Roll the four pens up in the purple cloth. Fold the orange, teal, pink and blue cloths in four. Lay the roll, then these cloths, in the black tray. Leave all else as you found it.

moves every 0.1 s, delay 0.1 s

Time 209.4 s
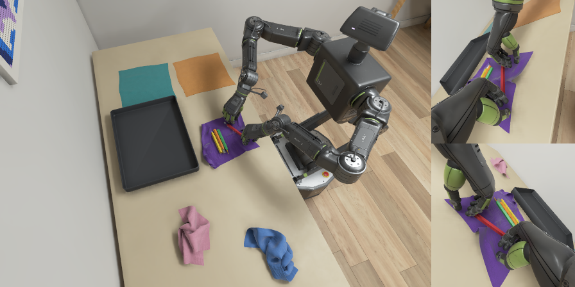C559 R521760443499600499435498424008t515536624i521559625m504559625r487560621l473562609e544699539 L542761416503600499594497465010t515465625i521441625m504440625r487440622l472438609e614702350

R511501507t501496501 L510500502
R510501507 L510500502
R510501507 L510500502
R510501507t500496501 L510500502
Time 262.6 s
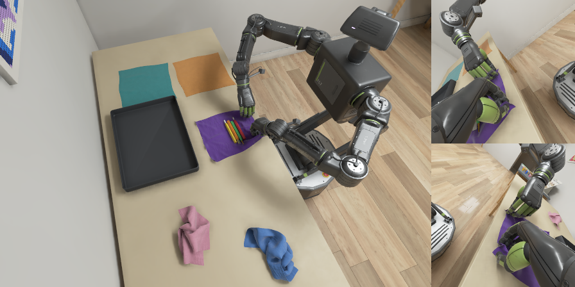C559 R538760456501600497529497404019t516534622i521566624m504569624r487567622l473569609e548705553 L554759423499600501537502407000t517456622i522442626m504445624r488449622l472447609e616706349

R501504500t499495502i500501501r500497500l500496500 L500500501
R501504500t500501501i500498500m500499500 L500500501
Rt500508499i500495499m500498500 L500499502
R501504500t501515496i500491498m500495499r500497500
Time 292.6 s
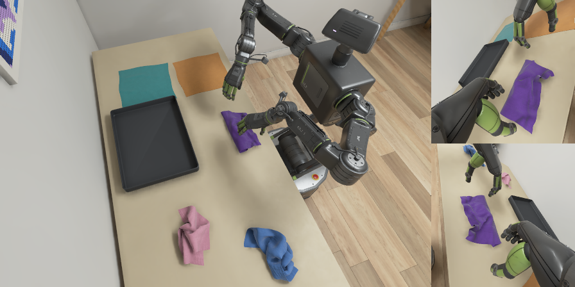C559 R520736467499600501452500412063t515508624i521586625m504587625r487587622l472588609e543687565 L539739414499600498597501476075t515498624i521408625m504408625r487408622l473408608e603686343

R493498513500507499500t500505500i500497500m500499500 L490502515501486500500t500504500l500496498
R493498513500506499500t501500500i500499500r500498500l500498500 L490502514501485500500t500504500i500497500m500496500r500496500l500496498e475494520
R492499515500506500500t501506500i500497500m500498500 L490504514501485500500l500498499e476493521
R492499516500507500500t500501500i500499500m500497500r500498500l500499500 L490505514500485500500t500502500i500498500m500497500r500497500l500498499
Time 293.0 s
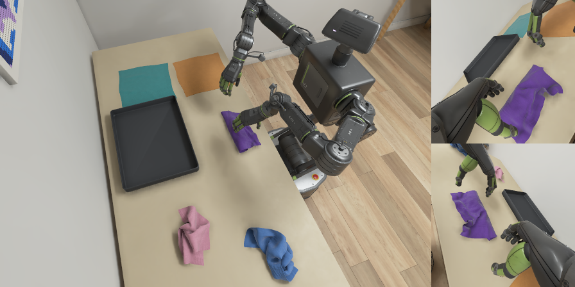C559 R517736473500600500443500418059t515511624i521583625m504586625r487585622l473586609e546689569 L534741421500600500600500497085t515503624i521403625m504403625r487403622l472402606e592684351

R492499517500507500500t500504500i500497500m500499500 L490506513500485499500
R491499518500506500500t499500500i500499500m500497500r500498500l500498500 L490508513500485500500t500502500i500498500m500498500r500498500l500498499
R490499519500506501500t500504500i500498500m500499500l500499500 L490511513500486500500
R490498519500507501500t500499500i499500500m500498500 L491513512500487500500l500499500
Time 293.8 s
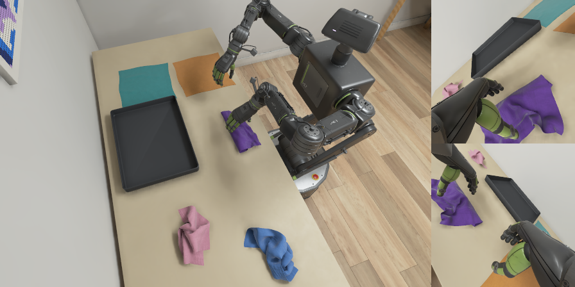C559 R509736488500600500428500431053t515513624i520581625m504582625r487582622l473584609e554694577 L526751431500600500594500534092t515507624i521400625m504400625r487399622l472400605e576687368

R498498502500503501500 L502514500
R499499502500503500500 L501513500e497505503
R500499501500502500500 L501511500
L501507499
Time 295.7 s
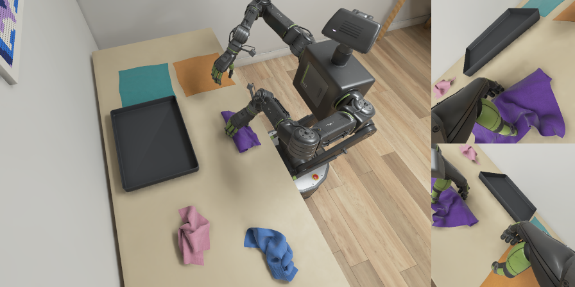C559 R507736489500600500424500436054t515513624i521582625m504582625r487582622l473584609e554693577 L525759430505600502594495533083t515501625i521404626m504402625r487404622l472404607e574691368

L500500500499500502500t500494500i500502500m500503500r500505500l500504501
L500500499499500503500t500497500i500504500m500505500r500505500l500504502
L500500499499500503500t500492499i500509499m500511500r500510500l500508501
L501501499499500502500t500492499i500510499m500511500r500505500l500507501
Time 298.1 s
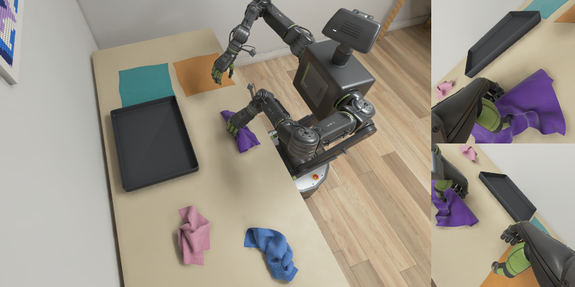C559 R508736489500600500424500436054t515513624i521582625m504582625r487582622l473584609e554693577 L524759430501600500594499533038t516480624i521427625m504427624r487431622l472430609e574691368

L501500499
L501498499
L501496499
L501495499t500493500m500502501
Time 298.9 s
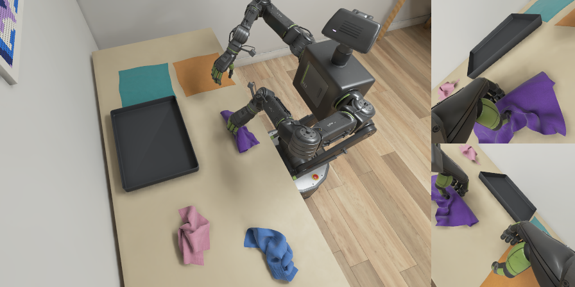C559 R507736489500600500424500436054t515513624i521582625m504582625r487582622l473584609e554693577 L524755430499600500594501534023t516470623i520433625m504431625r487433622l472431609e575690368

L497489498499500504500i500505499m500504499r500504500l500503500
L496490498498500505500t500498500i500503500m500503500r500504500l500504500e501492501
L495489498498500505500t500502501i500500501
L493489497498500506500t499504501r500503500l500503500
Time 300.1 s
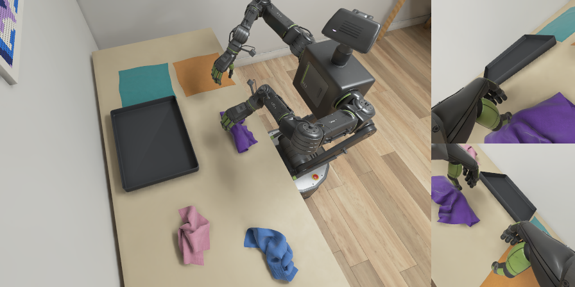C559 R507736489500600500424500436054t515513624i521582625m504582625r487582622l473584609e554693577 L514745426477597492591524533028t515474624i521432625m504431626r487431621l472430609e575685369

hold
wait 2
L504498500501501498500t500507501i500493501m500493500r500493500l500493500
L506497501502501495500m500494500r500494500
L509497501503500493500t500517500i500483500m500484500r500484500l500483500
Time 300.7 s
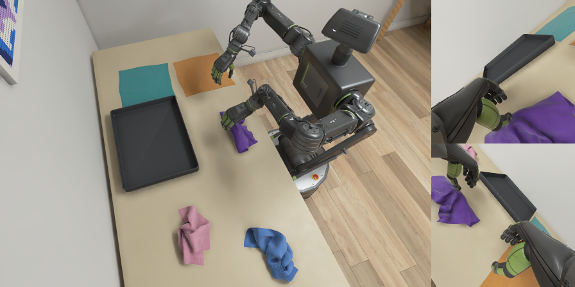C559 R507736489500600500424500436054t515513624i521582625m504582625r487582622l473584609e554693577 L515745427480598493592522533034t515478624i521428625m504428626r487427622l472426609e575685368

L511498501504500491500t500504500i500497500m500497500r500497500l500495500e503495498
L512498502504500490500t500512500i500488500m500488500r500488500l500490499
L512498503504500490500t500503500i500497500m500497500r500497500l500499499
R501499500 L509504502503500492500t500515500i500485500m500485500r500485500l501490497
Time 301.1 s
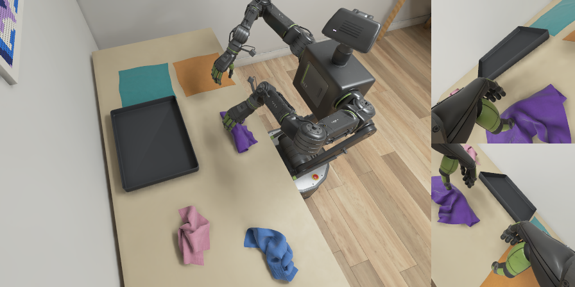C559 R507736489500600500424500436054t515513624i521582625m504582625r487582622l473584609e554692577 L520745428493600498594507533057t515489625i521417626m504417626r487416622l472413610e577683367

L506510501502500495500t500518499i500483499m500483499r500486500l500488495
L505514501r500487499
L504514500500500499500t500506499i500495499m500494499r500494499l500496499
L503514500500500499500t500502500i500498500m500497500r500495500l500498499
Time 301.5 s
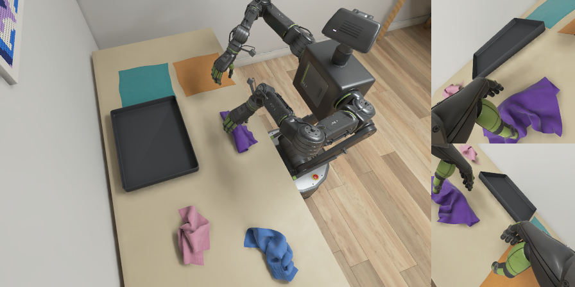C559 R507736489500600500424500436054t515513624i521582625m504582625r487582622l473584609e554692577 L523750428500600500594500534093t515508624i521399625m504399625r487400621l472401605e576686367

L501514500t500501500l500498499
L501511500l500497498
L501509499l500498499
L501508499
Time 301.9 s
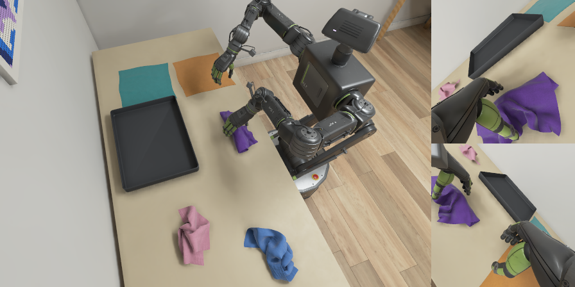C559 R507736489500600500424500436054t515513624i521582625m504582625r487582622l473584609e554692577 L523755429501600500594500534096t515509624i521398625m504398625r487397622l472399604e575689367

L501508499l500499500
L501508500l500500501e499501501
L501507500501500499500l500499500
L501505500
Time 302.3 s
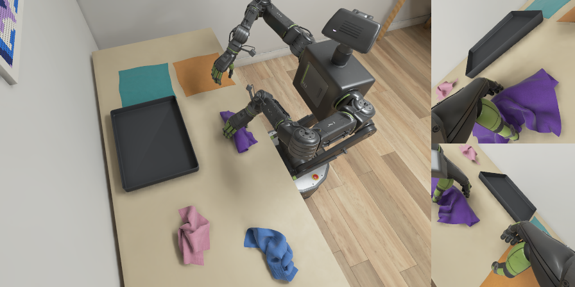C559 R507736489500600500424500436054t515513624i521582625m504582625r487582622l473584609e554693577 L523760429501600500594499534096t515508624i521398625m504398625r487397622l472398604e575691367

L501504499500500500500
hold
hold
Ll500499500
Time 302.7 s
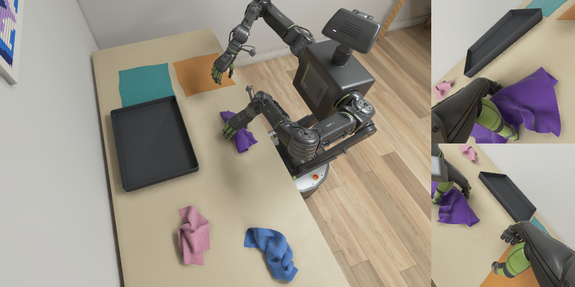C559 R507736489500600500424500436054t515513624i521582625m504582625r487582622l473584609e554693577 L523761429501600500594499534096t515508624i521398625m504398625r487397622l472399604e574692367

Lm501499500
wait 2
L501499499501500498500
L501498500501500496500
L500497499502500495500
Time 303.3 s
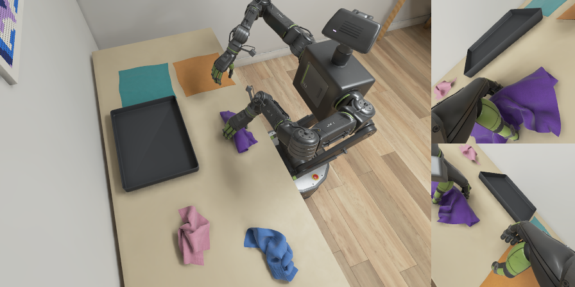C559 R507736489500600500424500436054t515513624i521582625m504582625r487582622l473584609e554693577 L523760428502600501594498534096t515508624i521398625m504397625r487397622l472398604e574692367

L500496499503500494500t500495500i500505500m500506500r500505500l500501501
L499496499503500494500
L497498498502500495500t500490500i500510500m500511500r500510500l500505503
L497500498501500499500t500496500i500501500m500501500r500506500l500507503
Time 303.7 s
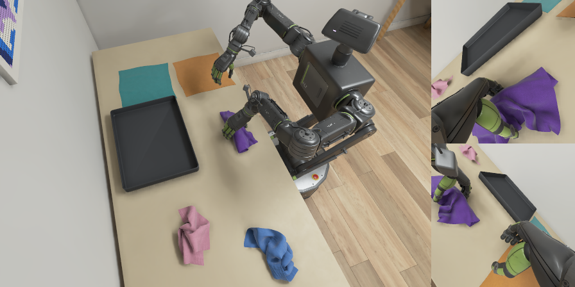C559 R507736489500600500424500436054t515513624i521582625m504582625r487582622l473584609e554693577 L523759428510599503594489534088t515504624i521402626m504401625r487401622l472399604e575692367

L499501499499500502500t500491501i500504501m500503501r500506500l500507503
L501502500498500505500t500487501i500506501m500504501r500506500l500507503
L502503500498500507500t500486500i500508500
L503503500498500506500m500504500r500503500
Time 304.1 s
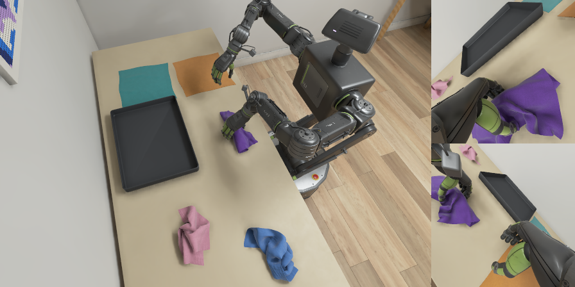C559 R507736489500600500424500436054t515513624i521582625m504582625r487582622l473584609e554693577 L522760428508600503594491534072t515495625i521408626m504407625r487409622l472407608e574692367

L503502500499500504500t500493499i500505499m500505499r500503500l500503501
Lt500510499i500497499m500502500r500498500l500498499
Lt500514499m500501500
L501500499500500500500t500513500i500495500
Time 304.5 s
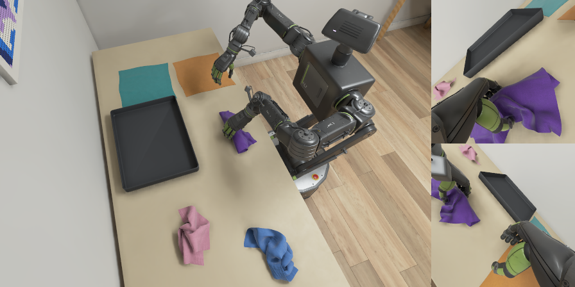C559 R507736489500600500424500436054t515513624i521582625m504582625r487582622l473584609e554693577 L522761428501600501594498534058t515486624i521414625m504411625r487413622l472411609e574692367

Lt500504500i500498500l501500500
Lm499499501
Lt500498500
Ll500499500
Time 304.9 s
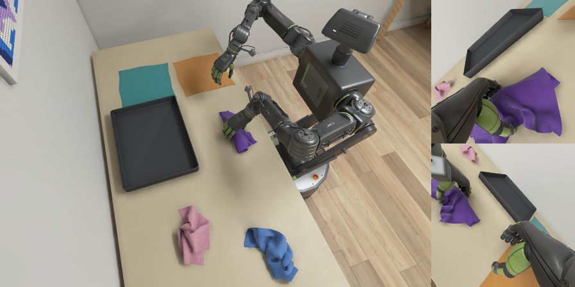C559 R507736489500600500424500436054t515513624i521582625m504582625r487582622l473584609e554693577 L522761428501600501594499534072t515498624i521410625m504411625r487410622l473409608e574692367

Lt500496500i500502500m500501500r500506500l499505501
L502500499t500491500i500505500m500503500
Lt500486500i500508500m500505500r500506500l500505501
L502500500t501483499i500510500m500507500r500504500l500503500
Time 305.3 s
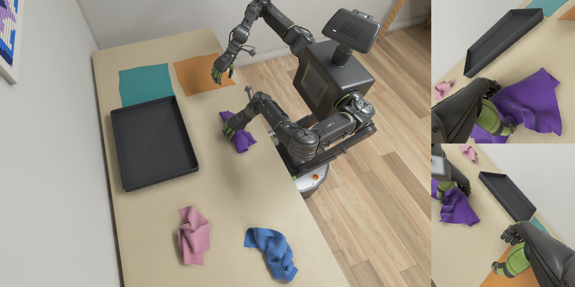C559 R507736489500600500424500436054t515513624i521582625m504582625r487582622l473584609e554693577 L522761428501600501594499534067t515493624i521412625m504411625r487414622l472413609e574692367

Li500508500m500508500r500505500l500505500
L502500500t500492499i500507500m500508500r500507500l500507500
L502500500t500492499i500508500m500508500r500508500l500508500
L502500500t500495500i500507500r500507500
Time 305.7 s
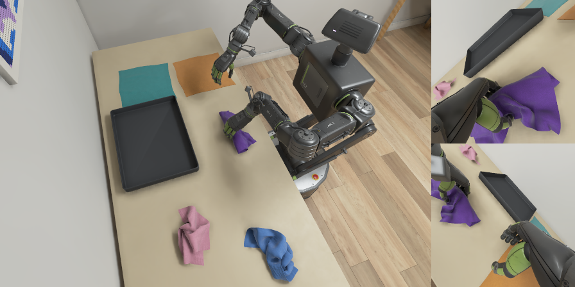C559 R507736489500600500424500436054t515513624i521582625m504582625r487582622l473584609e554693577 L522761428501600501594499534045t516480624i521420625m504420625r487422622l472420610e574692367

L502500500t500489498i500509499m500507499r500505500l500504500
Lr500505500l500503500
L502500500500500499500t501485497i500510498m500506499r500505500l500504500
Lt501493499i500507499m500505500r500505500l500505500
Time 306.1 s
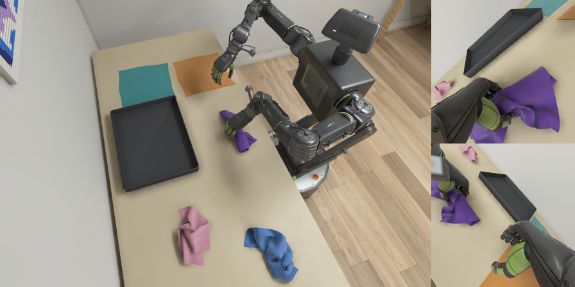C559 R507736489500600500424500436054t515513624i521582625m504582625r487582622l473584609e554693577 L522761428501600501594498534032t515473623i521427625m504426624r487427622l472425610e574693367

Lt501492499i500508499m500505500
Lt500492498i500508499r500504500l500503500
L502499500t500491498i500507499m500505499r500504500l500503500
Li500506499r500504500l500504500
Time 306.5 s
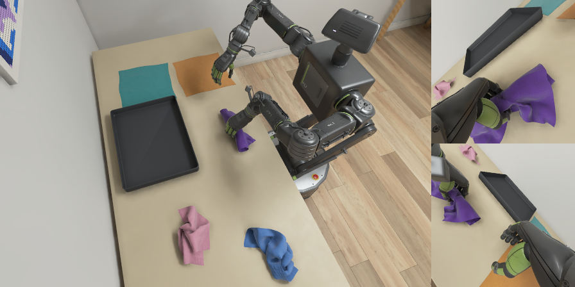C559 R507736489500600500424500436054t515513624i521582625m504582625r487582622l473584609e554693577 L523761428502600501594498534019t516467622i521433624m504431624r487432622l472430610e574692367

Lt500496500i500504500m500504500r500504500
Lt500498500l500503500
Lt500500501i500502500r500503500l500503500
Lt500501500r500503499l500503500
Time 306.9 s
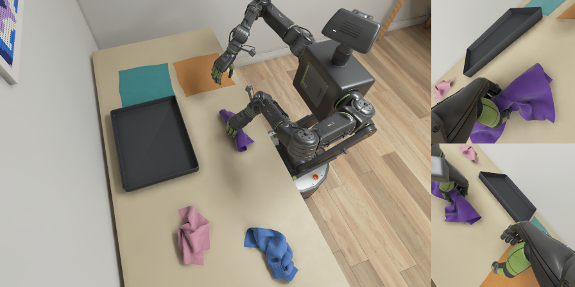C559 R507736489500600500424500436054t515513624i521582625m504582625r487582622l473584609e554693577 L523761429502600501594498534016t516466623i521435625m504435624r487436622l472434610e574692367

Lt500501500m500501500l500503500
Lt499502500i500501500r500502500
Lt499502501m500500501
Li500500501
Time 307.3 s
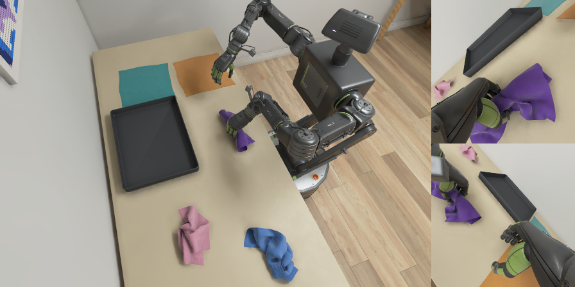C559 R507736489500600500424500436054t515513624i521582625m504582625r487582622l473584609e554693577 L523761429502600501594498534018t516469623i521435625m504436625r487439622l472437610e574692367

Lt500501501
Lr500501500l500501500
Li500501500m500501500r500502500l500502500
Lt500499500
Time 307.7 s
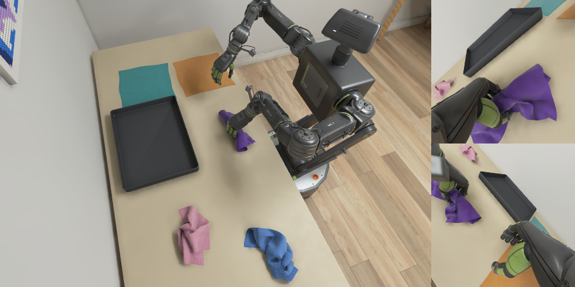C559 R507736489500600500424500436054t515513624i521582625m504582625r487582622l473584609e554693577 L523761429502600501594498534020t515471624i521436625m504436625r487440622l472438610e574692367

hold
Lm500501500
hold
hold
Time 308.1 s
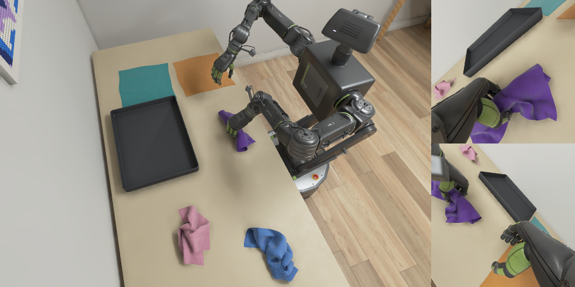C559 R507736489500600500424500436054t515513624i521582625m504582625r487582622l473584609e554693577 L523761429502600501594498534020t515471625i521436625m504437625r487441622l472439610e574692367

hold
Lr500499499l500499500
Lt500498500i500502500
Lt500492498i500503499m500502499r500501500l500501500
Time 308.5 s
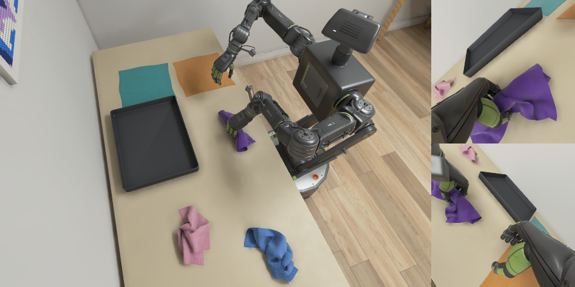C559 R507736489500600500424500436054t515513624i521582625m504582625r487582622l473584609e554693577 L523761429502600501594498534020t515471625i521436625m504437625r487441622l472439610e574692367

Lt501486496i500507498m500504499
Lt501482494i500509497m500505498
hold
hold
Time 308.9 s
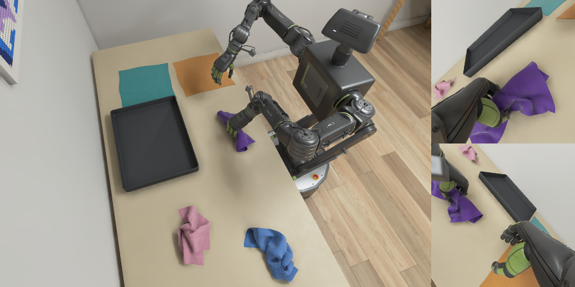C559 R507736489500600500424500436054t515513624i521582625m504582625r487582622l473584609e554693577 L523761429502600501594498534015t515467624i521437625m504438625r487441622l472440610e574692367

hold
hold
hold
hold
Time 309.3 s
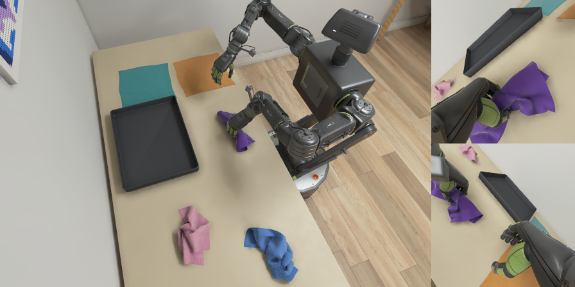C559 R507736489500600500424500436054t515513624i521582625m504582625r487582622l473584609e554693577 L523761429502600501594498534014t516467624i521437625m504438625r487441622l472440610e574692367

hold
hold
hold
hold
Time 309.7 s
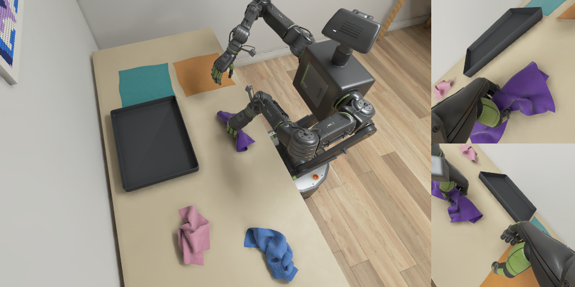C559 R507736489500600500424500436054t515513624i521582625m504582625r487582622l473584609e554693577 L523761429502600501594498534014t516467624i521437625m504438625r487441622l472440610e574692367

hold
L501499499
L501498499
L501496499
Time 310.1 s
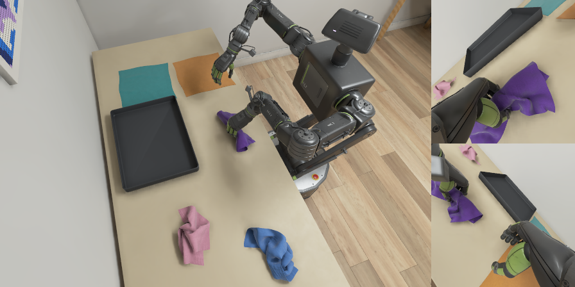C559 R507736489500600500424500436054t515513624i521582625m504582625r487582622l473584609e554693577 L523761429502600501594498534014t516467624i521437625m504438625r487441622l472440610e574692367

L501494499
L501494500
L500494500
L500493499e501494500
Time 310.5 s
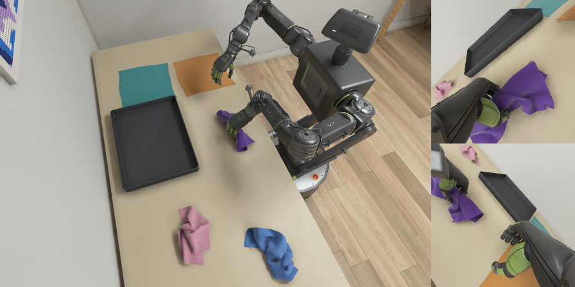C559 R507736489500600500424500436054t515513624i521582625m504582625r487582622l473584609e554693577 L523759429502600501594498534014t516467624i521437625m504438625r487441622l472440610e575691367

L500491499e501492501
L500491499499500502500
L499491499499500503500
L499492499499500503500
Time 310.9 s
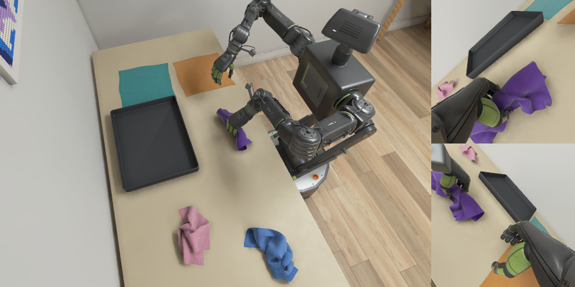C559 R507736489500600500424500436054t515513624i521582625m504582625r487582622l473584609e554693577 L522756428501600500594499534014t516467624i521437625m504438625r487441622l472440610e575689367

L499492499499500503500
L500493499
L500494499500500502500
hold
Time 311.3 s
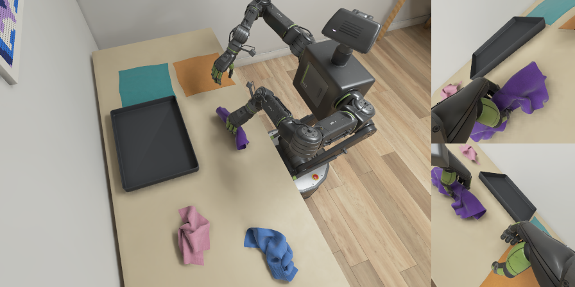C559 R507736489500600500424500436054t515513624i521582625m504582625r487582622l473584609e554693577 L521753428498600499594503534014t516467624i521437625m504438625r487441622l472440610e575688367

hold
hold
hold
hold
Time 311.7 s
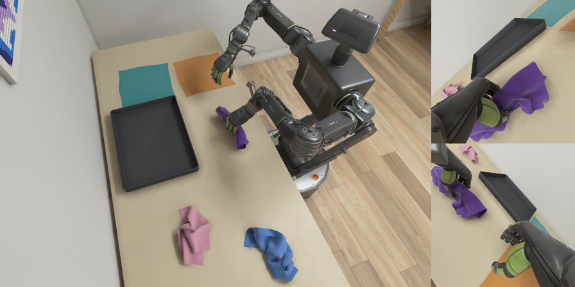C559 R507736489500600500424500436054t515513624i521582625m504582625r487582622l473584609e554693577 L521753428496600499594504534014t516467624i521437625m504438625r487441622l472440610e576688367

hold
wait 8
L499497499499500501500
L496494498499500503500
L494492496498500505500
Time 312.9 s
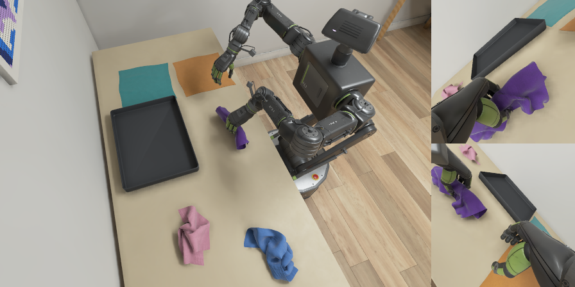C559 R507736489500600500424500436054t515513624i521582625m504582625r487582622l473584609e554693577 L521752428495600498594505534014t516467623i521437625m504438625r487441622l472440610e575687367

L492491495498500506500
L490491495497500507500
L489492495497500507500
L489494495497500507500
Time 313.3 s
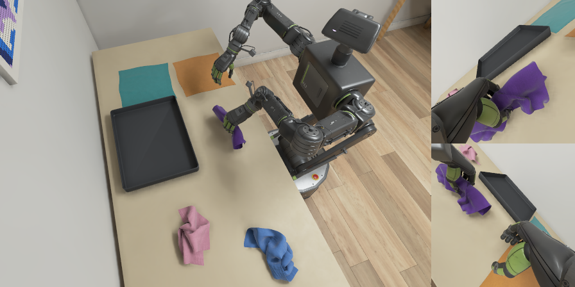C559 R507736489500600500424500436054t515513624i521582625m504582625r487582622l473584609e554693577 L516749426486599495593515533014t516467623i521437625m504438625r487441622l472440610e576686368

L489496495497500508500
L489498495497500509500e498500503
L489499495498500508500e498500503
L488499495498500508500
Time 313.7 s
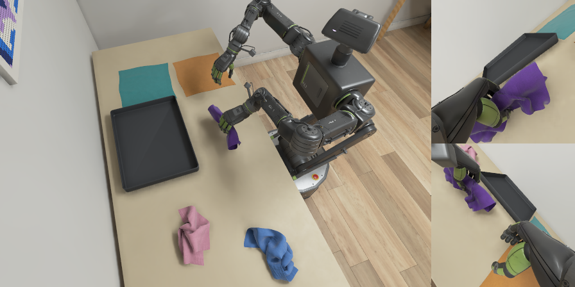C559 R507736489500600500424500436054t515513624i521582625m504582625r487582622l473584609e554693577 L511748424476597491591526532014t516467623i521437625m504438625r487441622l472440610e575686368

L488500494497500508500
L488501494497500508500
L489501495497500508500
L493503497497500507500
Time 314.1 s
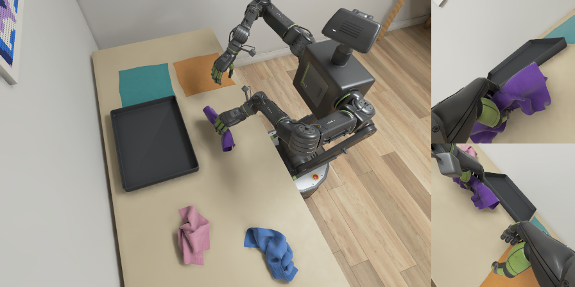C559 R507736489500600500424500436054t515513624i521582625m504582625r487582622l473584609e554693577 L504748422465593487587537531014t516467623i521437625m504438625r487441622l472440610e574688369

L498505498498499506500
L502507499499499504500
L504507500499500503500
L504507501
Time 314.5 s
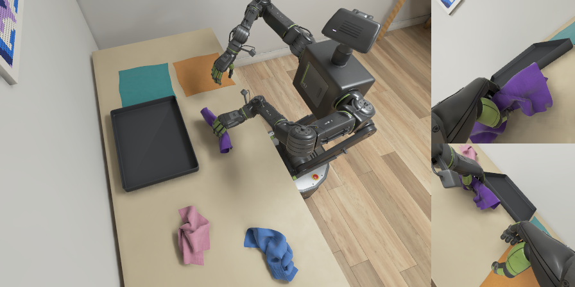C559 R507736489500600500424500436054t515513624i521582625m504582625r487582622l473584609e554693577 L502751421457589484584546530014t516467623i521437625m504438625r487441622l472440610e573692370

L505506501e498502503
L506506501e499501501
L507505502e498502503
L508505503
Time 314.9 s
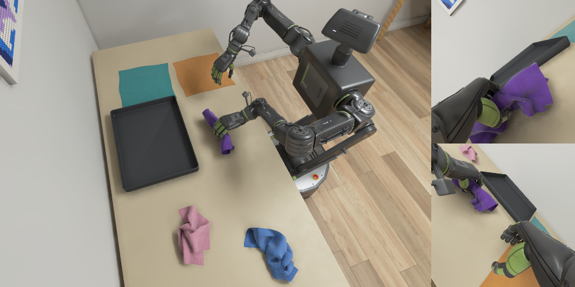C559 R507736489500600500424500436054t515513624i521582625m504582625r487582622l473584609e554693577 L504754421456588484583547530014t516467623i521437625m504438625r487441622l472440610e572693371

L509505503
L510504502
L511503503
L511503503
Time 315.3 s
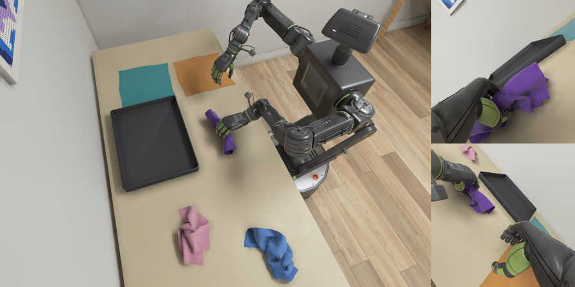C559 R507736489500600500424500436054t515513624i521582625m504582625r487582622l473584609e554693577 L507756423456588484583547530014t516467623i521437625m504438625r487441622l472440610e572695371

L511502503
L511501503
L511500503
L511500504
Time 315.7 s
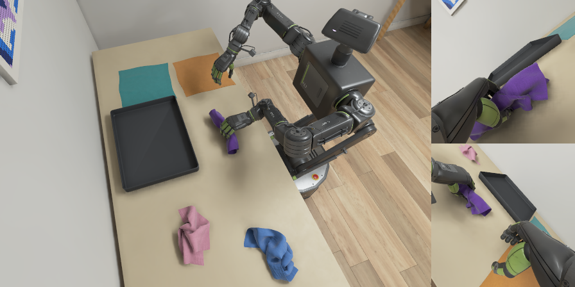C559 R507736489500600500424500436054t515513624i521582625m504582625r487582622l473584609e554693577 L511758424456588484583547530014t516467623i521437625m504438625r487441622l472440610e571696371

L511500504e498499504
L511501504e498499503
L511500503e499500501
L509499502e499501502
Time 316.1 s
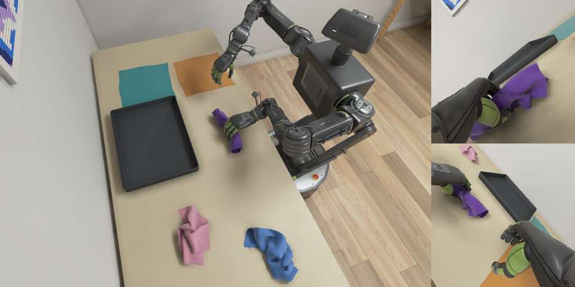C559 R507736489500600500424500436054t515513624i521582625m504582625r487582622l473584609e554693577 L516758426456588484583547530014t516467623i521437625m504438625r487441622l472440610e571696372

L507499501e499500502
hold
hold
L501499500
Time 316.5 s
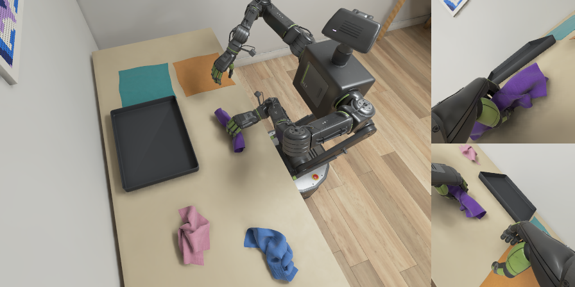C559 R507736489500600500424500436054t515513624i521582625m504582625r487582622l473584609e554692577 L518759427456588484583547530014t516467623i521437625m504438625r487441622l472440610e570696373

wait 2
L501497500502500496500
L501496500504500491500t501490497i499506498m500501499r500499499l500498500
L502496500503500491500t500500499i499500500m500497500r500495499l500493500
L504497500502500494500t500508501i500495501m500493501r501491499l501492500
